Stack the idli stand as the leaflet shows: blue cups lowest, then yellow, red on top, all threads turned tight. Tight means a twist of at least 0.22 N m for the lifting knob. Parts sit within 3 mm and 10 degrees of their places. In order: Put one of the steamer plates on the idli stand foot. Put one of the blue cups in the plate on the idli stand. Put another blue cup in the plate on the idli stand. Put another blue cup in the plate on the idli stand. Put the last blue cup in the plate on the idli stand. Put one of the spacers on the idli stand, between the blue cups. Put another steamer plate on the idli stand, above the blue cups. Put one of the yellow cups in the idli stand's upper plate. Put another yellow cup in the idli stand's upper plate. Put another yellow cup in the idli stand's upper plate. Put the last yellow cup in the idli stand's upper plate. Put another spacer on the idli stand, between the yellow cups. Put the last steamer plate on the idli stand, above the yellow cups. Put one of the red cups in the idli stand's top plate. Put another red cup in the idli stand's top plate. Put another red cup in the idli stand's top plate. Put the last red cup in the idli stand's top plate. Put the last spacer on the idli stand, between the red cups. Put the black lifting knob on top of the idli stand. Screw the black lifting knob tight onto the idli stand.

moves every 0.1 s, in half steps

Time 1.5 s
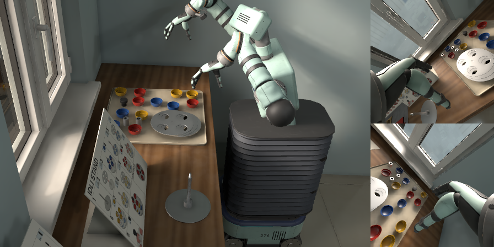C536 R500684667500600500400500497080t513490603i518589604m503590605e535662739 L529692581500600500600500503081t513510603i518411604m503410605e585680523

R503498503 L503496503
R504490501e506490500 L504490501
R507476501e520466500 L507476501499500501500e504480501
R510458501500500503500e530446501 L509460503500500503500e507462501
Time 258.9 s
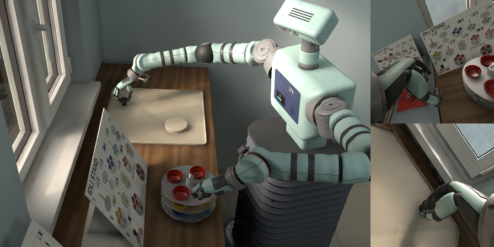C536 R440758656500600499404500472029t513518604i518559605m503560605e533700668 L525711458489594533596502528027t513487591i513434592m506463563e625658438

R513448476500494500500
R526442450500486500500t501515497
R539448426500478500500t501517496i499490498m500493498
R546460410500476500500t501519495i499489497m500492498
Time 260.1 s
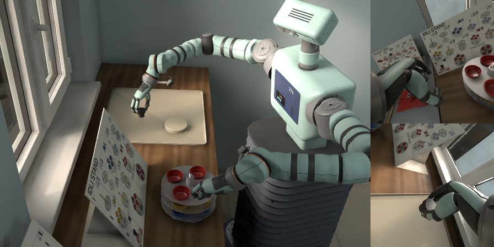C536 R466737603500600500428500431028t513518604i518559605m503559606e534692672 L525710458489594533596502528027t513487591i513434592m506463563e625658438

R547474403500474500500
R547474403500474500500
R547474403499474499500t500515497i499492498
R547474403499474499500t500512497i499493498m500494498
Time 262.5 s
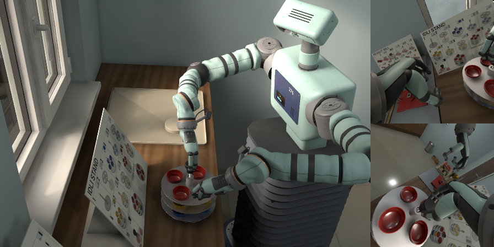C536 R515720503501600500512500401029t512518605i517559605m504559606e521689597 L525711458489594533596502528027t513487591i513434592m506463563e625658438

Rt501513497i500494498m500494498
Rt501511498
Rt501510498i500495499m500495498
hold
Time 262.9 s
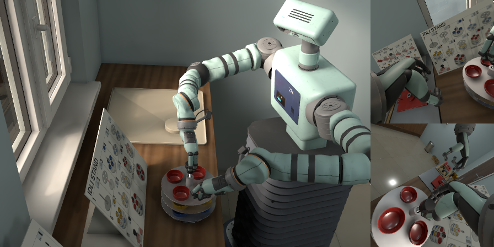C536 R515720502501600500512500401029t513517605i518559605m504559605e521689597 L525711458489594533596502528027t513487591i513434592m506463563e625658438

Rt500512497i500494499
R501498504m500494498
R500498506
Rt501513497i499493498
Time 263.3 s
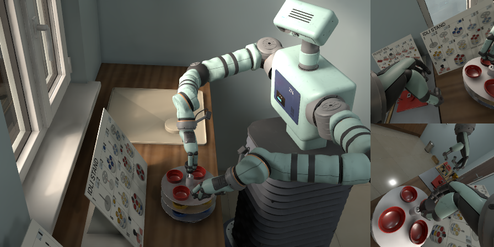C536 R515720503500600500512500401029t512518604i518559605m504559605e521689597 L525711458489594533596502528027t513487591i513434592m506463563e625658438

R501496504t501514497
Ri499492498
hold
R503498503
R504504501499500501500
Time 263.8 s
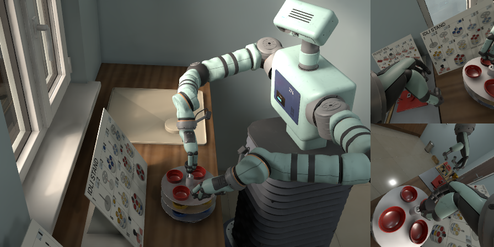C536 R515720503500600500512500401029t513518604i517559605m503559605e521689597 L525711458489594533596502528027t513487591i513434592m506463563e625658438

R506508500
R507508501
R503506503
R503506503
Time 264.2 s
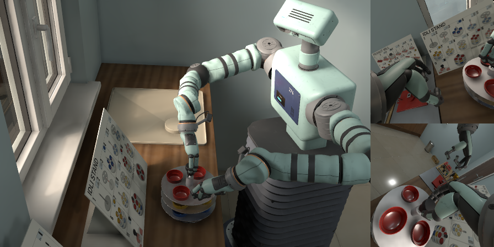C536 R515723502500600499512499401029t513518604i517559605m503559605e521691597 L525711458489594533596502528027t513487591i513434592m506463563e625658438

R503504503
hold
hold
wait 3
R501498501
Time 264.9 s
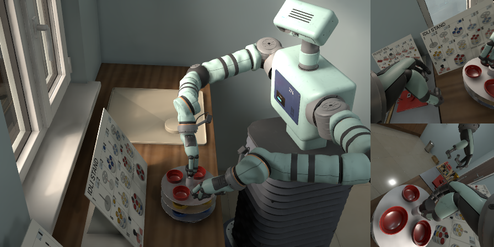C536 R516724502500600499512499401029t513518604i517559605m503559605e521691597 L525711458489594533596502528027t513487591i513434592m506463563e625658438

R501502501
R501504504
R501502504
hold
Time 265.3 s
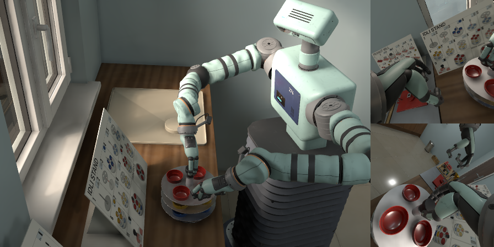C536 R515725502500600499512499401029t513518604i517559605m503559605e521692597 L525711458489594533596502528027t513487591i513434592m506463563e625658438

R501498504499508501500
R501498501501548501500t500513497i500493498
R500500500501590501500e496480504
R499500501499608501500t501514497i500492498m500493498
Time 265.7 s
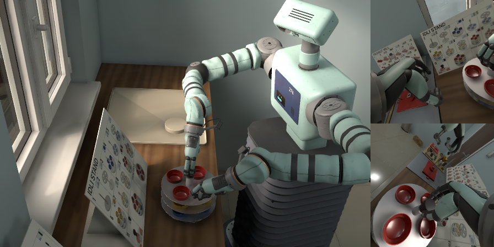C536 R515725502499600500467500406029t512518604i518559605m504560605e520689598 L525710458489594533596502528027t513487591i513434592m506463563e625658438

R499498501497610500500t501517496i499491498m500492498
R499498501499612499500t502519495i499489497m500491497
R499498501499604501500t502520495
R499498501500566503500
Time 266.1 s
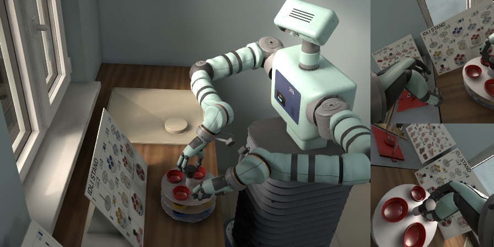C536 R515725502499600499411499455028t512518604i517559604m503559605e524683589 L525711458489594533596502528027t513487591i513434592m506463563e625658438

Rt501515496i500492498m501494498
R500498506500508500500t501505499i500498500m500498500
R499498504500508500500t501500500i500501500m500501500
R500498503t500499500i500502500m500502500
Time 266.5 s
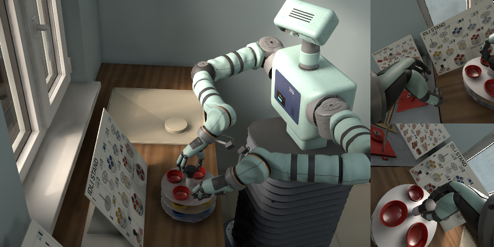C536 R515725502499600500407499463031t512516604i518559605m503560605e525682586 L525711458489594533596502528027t513487591i513434592m506463563e625658438

Rt500499500i500503500m500503500
Rt500499500i500503500m500503500
Rt500497500i500504500m500504500
Rt500497500i500502500
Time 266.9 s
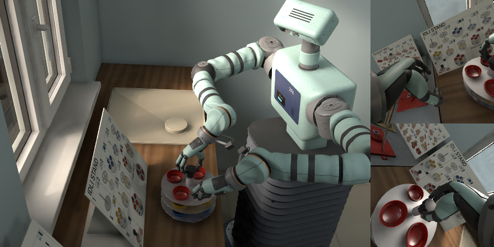C536 R515725502499600500407499463037t512514604i518563605m503564605e525682586 L525711458489594533596502528027t513487591i513434592m506463563e625658438

hold
R503496503500490500500i500501500m500502500
R503496506501452499500
R503496508500414497500i500502500
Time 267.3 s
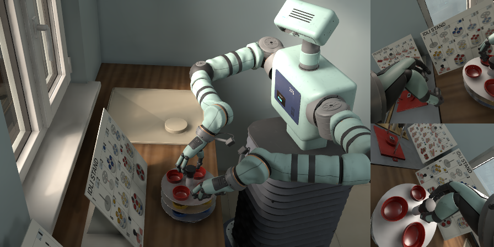C536 R515725502500600501419500441040t512512604i518564605m503566605e524683589 L525711458489594533596502528027t513487591i513434592m506463563e625658438

R503496508500398497500
R503496506499396499500i500501501
R503496503499396499500
R500496503499396499500
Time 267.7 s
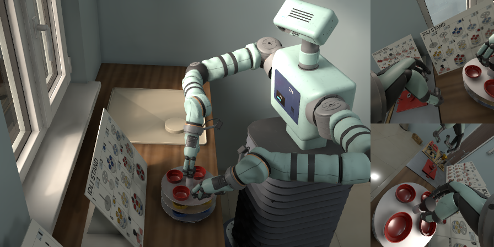C536 R515725503500600501484501401041t512512604i518566606m503566605e520689598 L525711458489594533596502528027t513487591i513434592m506463563e625658438

R501496501497396500500
R501496501499396499500
R500496503499396499500
R501496501497404500500t500504500i500496500m500497500
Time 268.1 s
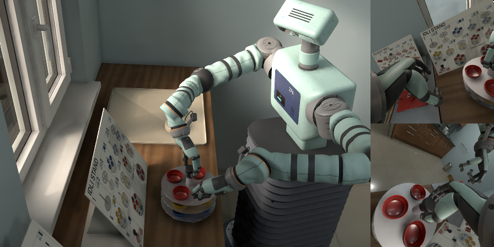C536 R515725503500600500551500414041t512512604i518566606m503566605e525691589 L525711458489594533596502528027t513487591i513434592m506463563e625658438

R504496501499440501500t500505500i500494500m500495500
R504496504501476501500t500505500
R503496506501492501500t500505500i500496500m500495500
Rt500501500i500498499m500499500
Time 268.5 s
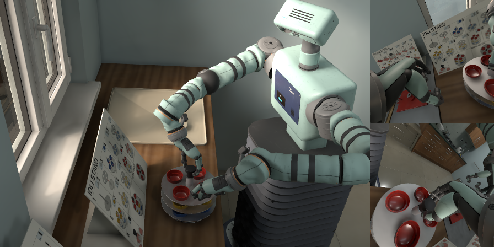C536 R515725503500600500574500432032t512517604i518561606m503561605e529687581 L525711458489594533596502528027t513487591i513434592m506463563e625658438

Rt501507499i500493498m500498499
R501498504500512500500t501514497i500488497m500496499
R501498504501554501500t502520495i499485496m500494498
R501496504501594501500
